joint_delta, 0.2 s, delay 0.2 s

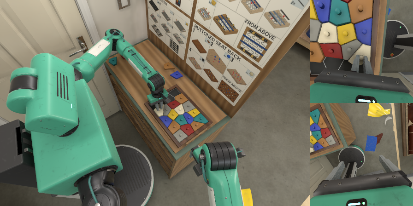R joints 93 66 -69 131 -73 106 -112, 403 -288 297, 0 0 -100, 0 -100 0, 110. L joints 75 47 -93 124 76 -74 -12, 443 132 60, 0 -18 -98, -100 0 0, 13. Torso joints 661. Base. Camera 215 -320 965, 21 47 -86, 90 -44 -2

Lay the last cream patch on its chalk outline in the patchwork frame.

L492498495500484504504514 B500500500
